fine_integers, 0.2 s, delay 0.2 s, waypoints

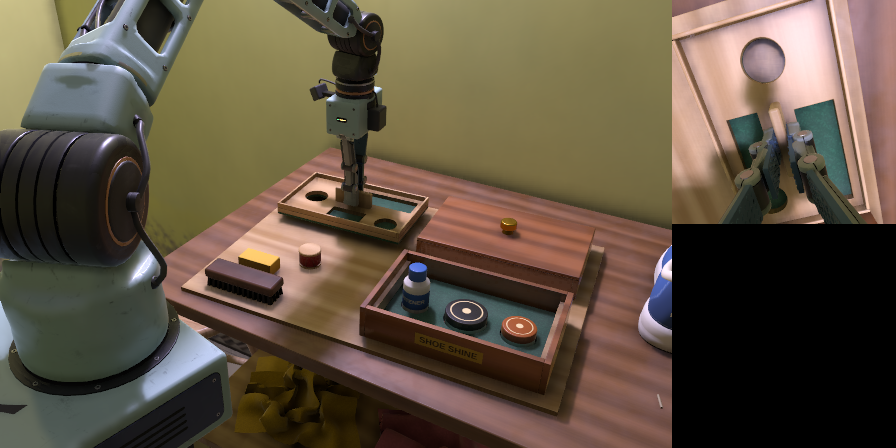R 608 206 57, 1 0 -100, 96 29 1, 9. Base. Camera -156 -484 592, 62 60 -50, 69 -72 0
60833,20560,5735,18714,25144,20,929,0,0,0

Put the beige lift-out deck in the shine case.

57087,10824,12519,18598,25236,-100,0,-25,27,0
